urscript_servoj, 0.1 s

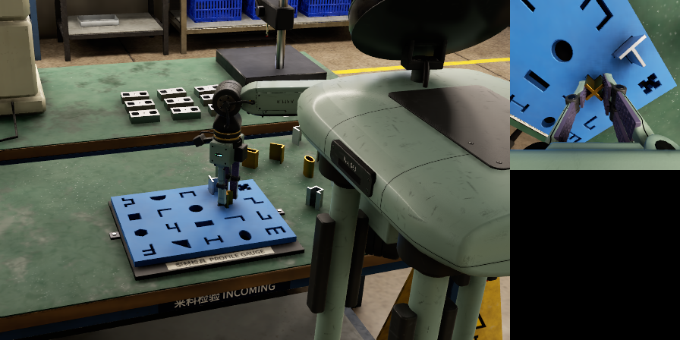R joints 37 107 -91 104 -74 85 18, 701 133 44, 1 0 -100, 74 -68 1, 26. Torso joints 619. Base. Camera -737 597 851, 84 -31 -44, -33 -94 4
servoj([0.6498, 1.8719, -1.5949, 1.8155, -1.2901, 1.4753, 0.3218])
rq_move(201)
set_torso([0.619])
set_base([0.000, 0.000, 0.0000])

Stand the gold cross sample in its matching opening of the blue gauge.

servoj([0.6501, 1.8713, -1.5960, 1.8166, -1.2912, 1.4739, 0.3223])
rq_move(168)
set_base([0.000, 0.000, 0.0001])
